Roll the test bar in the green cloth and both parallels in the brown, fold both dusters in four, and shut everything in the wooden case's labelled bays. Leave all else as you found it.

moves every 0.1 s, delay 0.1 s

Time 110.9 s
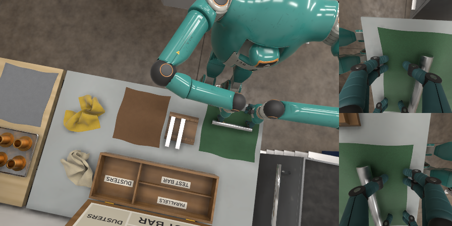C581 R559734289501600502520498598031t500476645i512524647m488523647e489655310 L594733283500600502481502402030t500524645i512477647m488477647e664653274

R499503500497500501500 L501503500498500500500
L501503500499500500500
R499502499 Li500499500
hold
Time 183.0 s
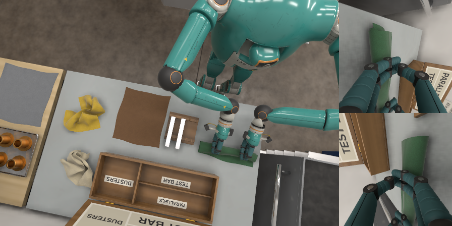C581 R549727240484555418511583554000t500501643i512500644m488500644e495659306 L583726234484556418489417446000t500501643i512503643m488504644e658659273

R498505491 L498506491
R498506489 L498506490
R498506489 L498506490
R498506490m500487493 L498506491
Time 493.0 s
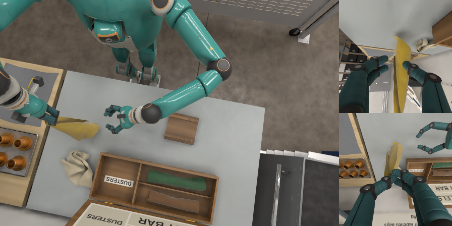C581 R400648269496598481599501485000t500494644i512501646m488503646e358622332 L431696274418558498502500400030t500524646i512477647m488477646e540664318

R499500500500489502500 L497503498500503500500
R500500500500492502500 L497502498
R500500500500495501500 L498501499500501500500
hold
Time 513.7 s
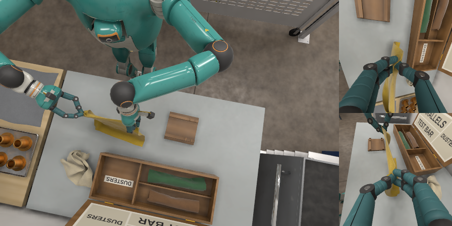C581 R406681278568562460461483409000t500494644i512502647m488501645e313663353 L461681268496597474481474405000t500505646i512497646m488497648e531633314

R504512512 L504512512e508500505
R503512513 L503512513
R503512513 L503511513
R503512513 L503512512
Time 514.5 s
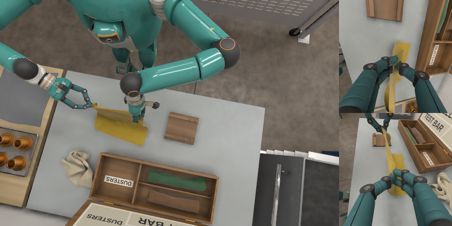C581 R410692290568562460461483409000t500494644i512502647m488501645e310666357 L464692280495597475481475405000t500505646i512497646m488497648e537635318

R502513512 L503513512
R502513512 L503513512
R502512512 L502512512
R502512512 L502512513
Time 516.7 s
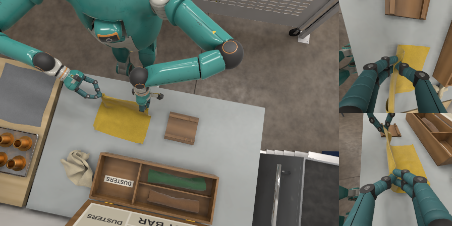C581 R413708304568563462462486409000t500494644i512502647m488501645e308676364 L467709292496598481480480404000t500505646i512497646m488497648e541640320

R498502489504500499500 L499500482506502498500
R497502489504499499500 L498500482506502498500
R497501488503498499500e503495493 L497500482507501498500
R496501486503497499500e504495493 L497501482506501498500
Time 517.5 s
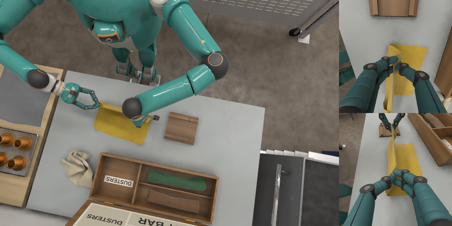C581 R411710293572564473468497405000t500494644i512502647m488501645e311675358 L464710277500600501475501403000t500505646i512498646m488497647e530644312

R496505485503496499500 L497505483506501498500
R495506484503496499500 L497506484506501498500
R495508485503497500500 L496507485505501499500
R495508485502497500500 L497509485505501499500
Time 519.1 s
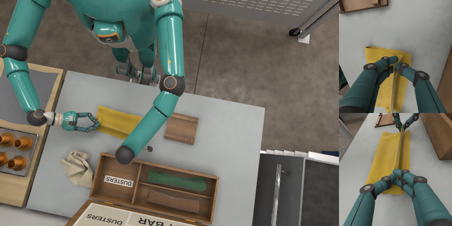C581 R405728273577563496485511402000t500494644i512502647m488501646e330686344 L458728257506595530473530409000t500505646i512498646m488498647e497660301

R499507499 L500506498500500500500
hold
hold
hold
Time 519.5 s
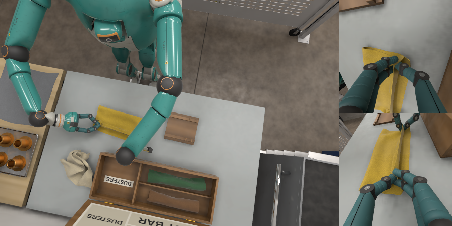C581 R405730272577563496485511402000t500494644i512502647m488501646e331687344 L458730256506595530472531409000t500505646i512498646m488498647e494662301

hold
Rt500523486m500484490 Li500520489m500522487
Rt500515491i500488493m500492494 Lt500483489i500511493m500513492
R498500499t500499498i500504498m500506499 L501500500498500500500t500501496i500495498m500496497
R498500498t500487501i500515500m500516501 L501500500496500500500t500514499i500484500m500484499
R499500498t500484501i500516500m500517501 L501500499493500501500t500517501i500482501m500482500
R499500498t500486502i500514501m500513501 L499500499490500502500t500515502i500485502m500485501
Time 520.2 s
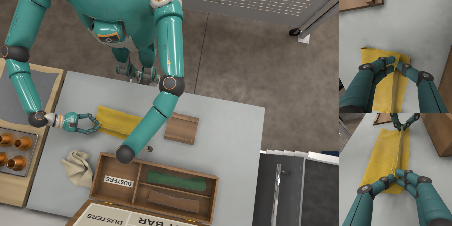C581 R405730272577564496485511402000t500491644i512508646m488508645e331687344 L458731256506596528472528408000t500509644i512492645m488493646e497661301

R499500498t500494501i500506501m500506501 L498499499488500503500t500506501i500494501m500493501
R499500497t500499500i500501500m500501500 L498499499489500503500m500499500
R498501497 L499500497490500502500
R497501497t500504499i500496499m500497499 L499500496491500502500
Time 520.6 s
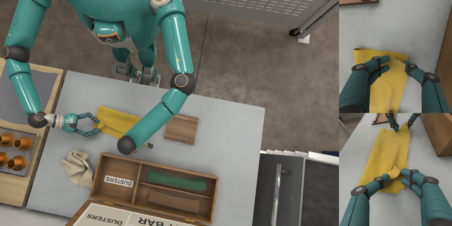C581 R404730271577564496485511402024t500479645i512520647m488520647e332687344 L458731255503599512472512405026t500522646i512479647m488479647e506659302

R495501497t500507498i500495498m500495498 L498500495493500502500
R493500496i500495499m500495499 L497500493495500502500
R491500495 L497500491496500501500
R489500495t500495502i500504502m500503502 L497499490497500501500
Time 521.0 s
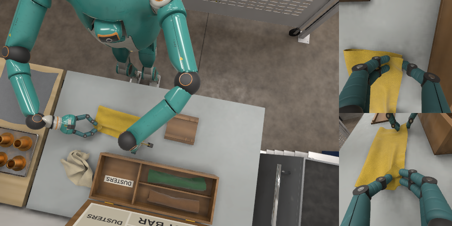C581 R402731270577564496485511402014t500485644i512515645m488516645e332687343 L457731253500600501472501404025t500522646i512480647m488480647e510658302

R487500496i500505501 L497499490
R487499496i500504501m500504501 L497498491
R488494496 L497493493
R489488498 L499486495
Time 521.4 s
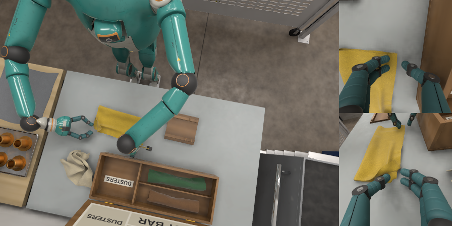C581 R396730268577564496485511402021t500480646i512519647m488518647e332686343 L456730248499600499472499404025t500522646i512480647m488480647e507658302

R491478502e489486501 L500477499501500499500
R494472505 L501472502
R496480504 L501479502501500500500
R499495502
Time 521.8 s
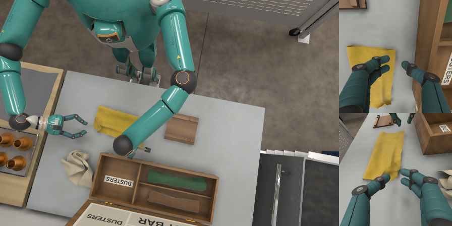C581 R393721268577564495485511402022t500480646i512519647m488519647e328681344 L455721248500600499472499404025t500522646i512480647m488480646e506654302

L500501500
hold
R500499500
hold
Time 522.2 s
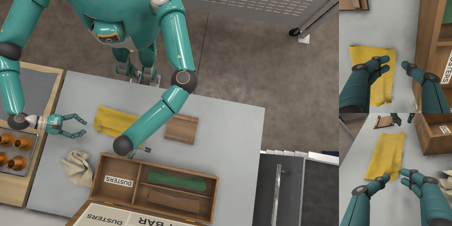C581 R393720268577564495485511402022t500480646i512519647m488519647e328681344 L456720248500600500472500404025t500522646i512480647m488480646e507653302

R500500500500499500500t500496500i500504500m500504500 Lt500504500i500496500m500496500
R500499500498497502500t500490500i500510500m500510500 L500500500500502500500t500507500i500492500m500492500
R500497499496495504500 L500499500500504500500t500507500i500493500
R501496499493492507500 L500497500500506500500
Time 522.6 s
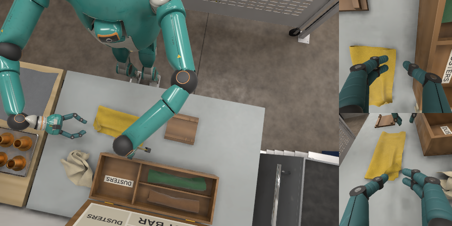C581 R393720269576565497488509401034t500474646i512524647m488525647e328680343 L456720248500600500470500405034t500526646i512475647m488475647e507653302

R502496500492489508500 L500497500500508500500
R502496500491488509500 L500497501500509500500
R502496500491488509500 L500497501500509500500
R503496500491488509500 L500497500500509500500
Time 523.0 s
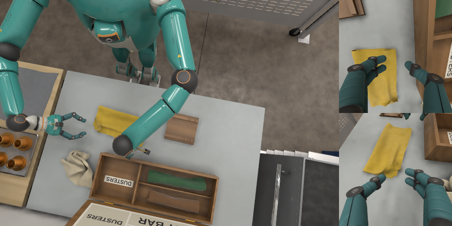C581 R393718268569572499501498400042t500470646i512529647m488529647e330676341 L456719248500600500460500408040t500529646i512472647m488472647e507653302

R503496500491488510500 L500498500500509500500
R503497500491488510500 L500498501500509500500
R503497500491488509500 L500497501500509500500
R503498500491489509500 L500497501500509500500e500495500
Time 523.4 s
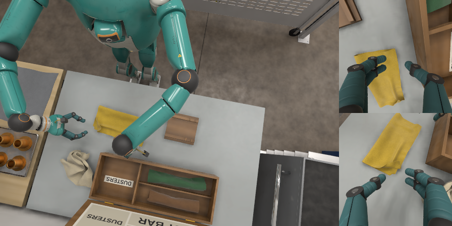C581 R394717268558582500520486403042t500470646i512529647m488529647e332672338 L456717249500600500448500414040t500529646i512472647m488472647e507652302

R503498501491489509500 L500498501500509500500
R503498500491488509500 L501498501500509500500
R503499500492487509500 L501499501500509500500
R504500500494486508500 L500498500500511500500
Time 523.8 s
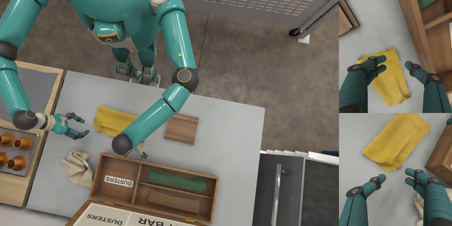C581 R395716268545589498541477412042t500470646i512529647m488529647e334669337 L456716249500600500436500423040t500529646i512472647m488472647e508651302

R505500500495485507500 L500498501500513500500
R507501500496484506500e513491492 L500498501500513500500
R507500499497484506500 L500498502500513500500
R508501499497484506500 L500498502500513500500
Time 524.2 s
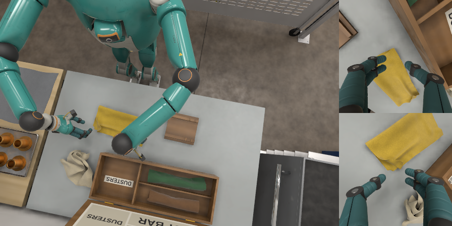C581 R397716268537593500560476424042t500470646i512529647m488529647e338666334 L456716249500600500424500435040t500529646i512472647m488472647e508650302

R508502500497484506500 L500499502500513500500
R509502500497484507500 L500499502500513500500
R509501499497484507500 L499498502500514500500
R510502500497484507500 L499499503500514500500
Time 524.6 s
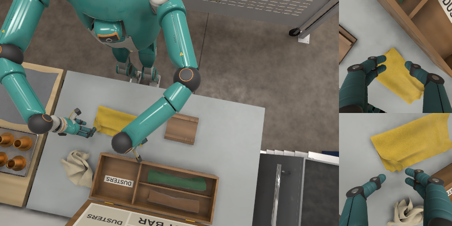C581 R401717268526596504581481444042t500470646i512529647m488529647e345663330 L456715250500600500412500453040t500529646i512472647m488472647e509650302

R509502500497485506500 L499499503500513500500
R509503500496484506500 L500499502500513500500
R509504500496484506500 L500498502500513500500
R508504500497484506500 L500499503500513500500
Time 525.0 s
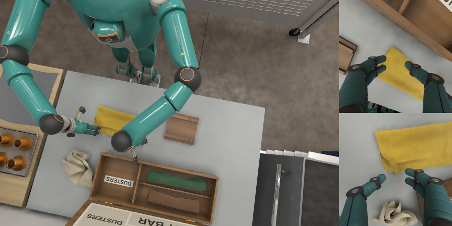C581 R404718268517598504592486463042t500470646i512529647m488529647e351662328 L456714251500600500405500470040t500529646i512472647m488472647e510650303

R507504500497484506500 L499499503500513500500
R506504500497484507500 L499499502500514500500
R505504500497485507500 L499499502500514500500
R503506500497486505500 L499500502500513500500
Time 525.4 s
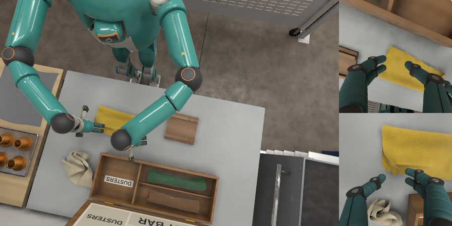C581 R407720268506600503599494486042t500470646i512529647m488529647e357661326 L455714252500600499401499489040t500529646i512472647m488472647e510650303

R501509501498488504500 L499501502501513500500
R500515500499490502500 L498501502501515499500
R500519500499493500500e501506500 L498501502500515499500
R499521500500495500500e500507500 L498502502500513500500
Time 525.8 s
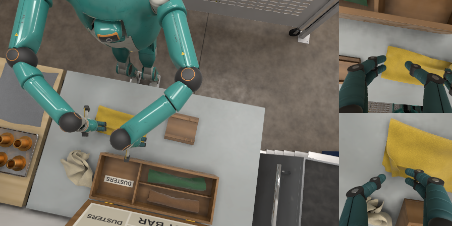C581 R407725268500600500600500506042t500470646i512529647m488529647e360662326 L455714253500600500401500513040t500529646i512472647m488472647e510650303

R497517500500496500500 L497502503500511500500
R491513499500497500500 L496503504500507500500
R484505497 L496501503
R480502498 L496502503
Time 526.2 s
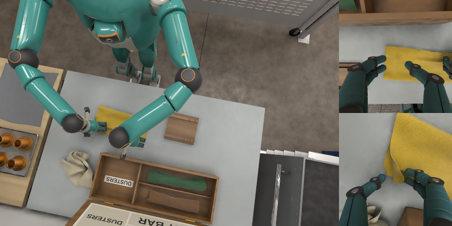C581 R406731268500600500599500511042t500470646i512529647m488529647e359665326 L453715255500600500404500526040t500529646i512472647m488472647e510651303

R479501498 L496503503
R480500498 L496502503
R480500498 L496502503
R481498498 L495502503
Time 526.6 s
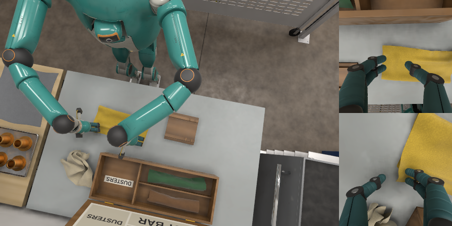C581 R396732267500600500599500512042t500470646i512529647m488529647e353666328 L452716256500600500404500526040t500529646i512472647m488472647e510651302

R482495498 L495503502
R489491499500502500500 L494503502
R495488501500503500500 L494503503
R501486504500504500500 L494502503
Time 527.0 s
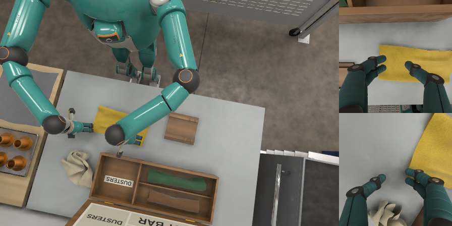C581 R390729266500600500600500510042t500470646i512529647m488529647e348665329 L449717257500600500404500526040t500529646i512472647m488472647e508652302

R502486507500505500500 L494502502
R504487511500505500500 L494503502
R507487514500504500500 L494503502
R508487515500504500500e494490502 L495502503
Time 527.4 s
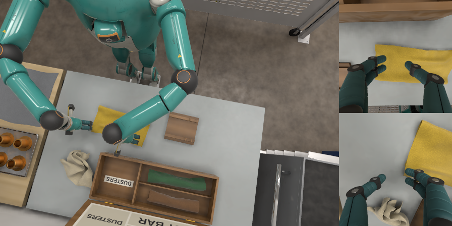C581 R391723270500600500600500503042t500470646i512529647m488529647e345662330 L447718258500600500404500526040t500529646i512472647m488472647e507652302

R508489514501503500500 L495501502
R507492512501502500500 L496501501
R505496509501502500500 L498502501
hold
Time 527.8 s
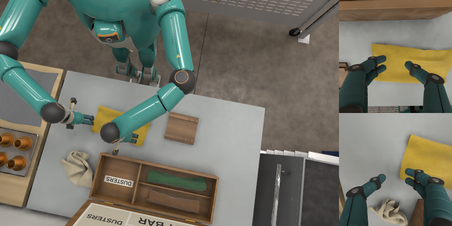C581 R394719276500600500600500499042t500470646i512529647m488529647e343659331 L445719259500600500404500526040t500529646i512472647m488472647e505653302

R501499501
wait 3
R499500501 L499500501
R498500502 L498500502 B501502500
R497500502 L497500502 B502503500
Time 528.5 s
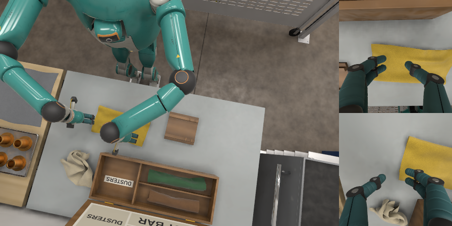C581 R395719276500600500600500498042t500470646i512529647m488529647e343658331 L445719259500600500404500526040t500529646i512472647m488472647e505653302

R497500503 L497500503 B503504500
R496500504 L496501504 B504505500
R494500505 L494500506 B504507500
R494500506 L493500506 B505507500
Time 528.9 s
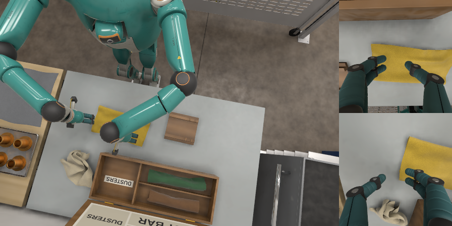C581 R395719276500600500600500498042t500470646i512529647m488529647e342658330 L445719259500600500404500526040t500529646i512472647m488472647e506653300

R493500507 L493500507 B505508501
R491499508 L492500508 B506509501
R491500509 L490500509 B507510500
R491500509 L490500509 B507511500
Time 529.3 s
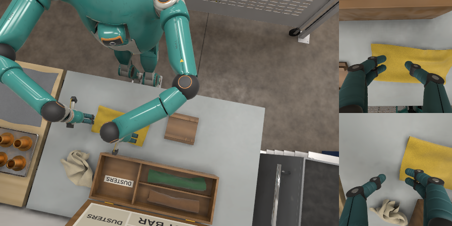C581 R394719276500600500600500498042t500470646i512529647m488529647e341658329 L445719259500600500403500526040t500529646i512472647m488472647e508653297

R490501510500500500500 L490501509 B507512500
R489500511 L490500511 B508512501
R489499511 L489500511 B509512501
R488500511 L488500511 B509513500
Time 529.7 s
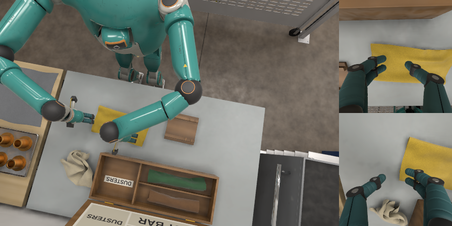C581 R394719277500600500600500498042t500470646i512529647m488529647e339658328 L444719259500600500403500526040t500529646i512472647m488472647e510653293

R487501512 L487500511 B509514500
R488500513 L488500512 B509514500
R488499512 L488500513500500501500 B509514501
R487500512 L487500513 B509514501
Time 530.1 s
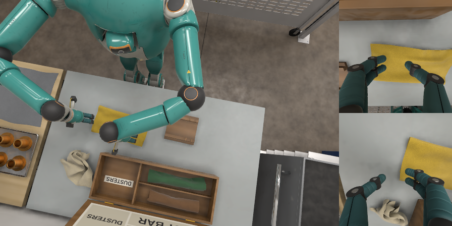C581 R394719277500600500600500498042t500470646i512529647m488529647e338658328 L444719259500600500403500526040t500529646i512472647m488472647e513653287

R487501512 L487499512 B509514501
R488500512e487495510 L487500512 B510514500
R488499512500501500500 L487500512e490496499 B510514500
R488500512 L488501512 B509514500
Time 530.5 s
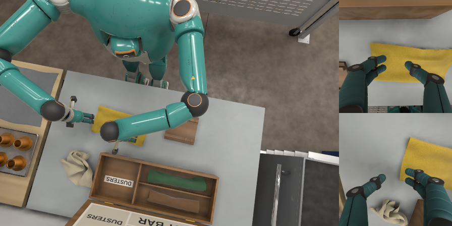C581 R394719277500600500600500499042t500470646i512529647m488529647e338657327 L444719259500600500403500526040t500529646i512472647m488472647e515653282

R488499511 L488499511 B508513501
R489501512 L489501512 B508513501
R489500511 L489499510 B508512500
R489500510 L489499509 B508512500
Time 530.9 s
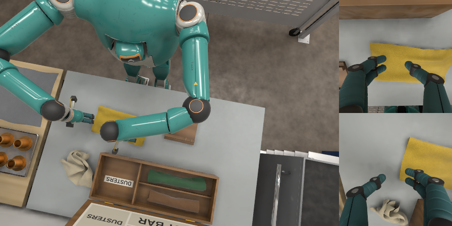C581 R394718277500600500600500498042t500470646i512529647m488529647e338656327 L444719260500600500403500526040t500529646i512472647m488472647e516652277

R491500509 L490500509 B507511500
R491500509 L491500509 B507510501
R492500508 L492500508 B506509500
R492500507 L493500507 B505508500
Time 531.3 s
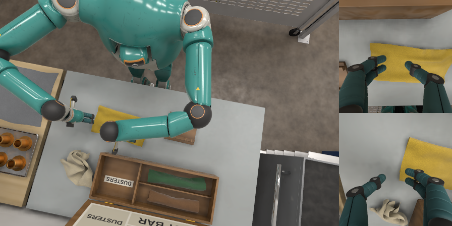C581 R394719277500600500600500498042t500470646i512529647m488529647e338655327 L444719259500600500403500526040t500529646i512472647m488472647e517652273

R494500506 L494501506500501500500 B505507500
R495499506 L495500506 B504506501
R496500504 L495500504 B503505500
R496500503 L496500503 B503504500
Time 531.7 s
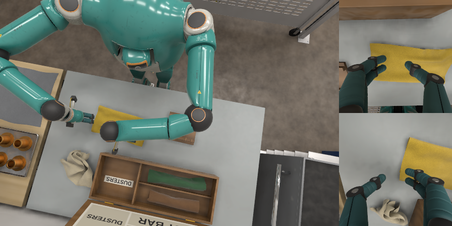C581 R394718277500600500600500498042t500470646i512529647m488529647e339655328 L444719259500600500404500526040t500529646i512472647m488472647e518652271

R497500503 L498499502
L499500501 B501501500
L499500501
hold
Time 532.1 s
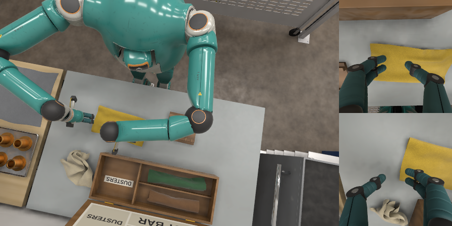C581 R394719277500600500600500498042t500470646i512529647m488529647e339654328 L444719259500600500404500526040t500529646i512472647m488472647e518652269

hold
hold
R504500505500501500500 L497500500
R509500511500503500500 L493501501
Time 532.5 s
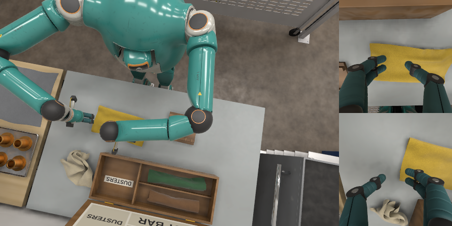C581 R394719277500600500600500498042t500470646i512529647m488529647e339654328 L444719259500600500404500526040t500529646i512472647m488472647e518652269

R514500518500505500500 L490501502
R518501521500506500500 L488502502500501500500
R520501520500507500500 L488502502
R521502517501507500500 L488503502
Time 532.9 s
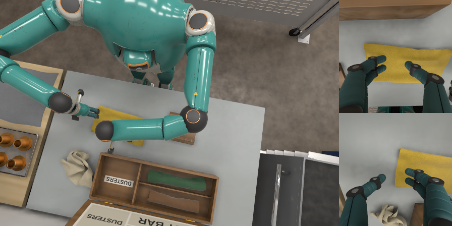C581 R401719285500600500600500490042t500470646i512529647m488529647e339655328 L439719260500600500404500527040t500529646i512472647m488472647e514652270

R522502513501506500500 L489503502500501500500
R522502509500506500500 L490503502
R522501504500505500500 L492503502
R524502501500504500500 L492503502
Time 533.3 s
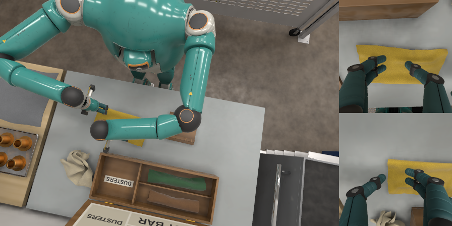C581 R410720290500600500598500481042t500470646i512529647m488529647e342657323 L435720261500600500404500528040t500529646i512472647m488472647e509653270

R526503498500503500500 L493504502
R527504498500503500500 L493504502
R528505497500503500500 L494505502
R528505497500503500500 L495505502
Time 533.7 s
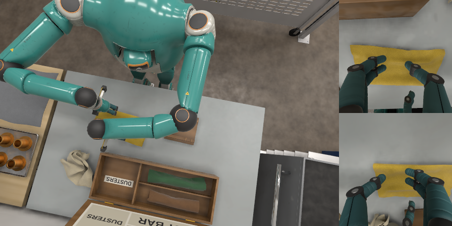C581 R420721289500600500597500477042t500470646i512529647m488529647e350659315 L432722262500600500404500528040t500529646i512472647m488472647e506654271

R527506496500503499500 L496506502
R524508496e520504485 L497506501
R520510497500501500500e518504488 L499506501
R516510497500501500500 L500507501
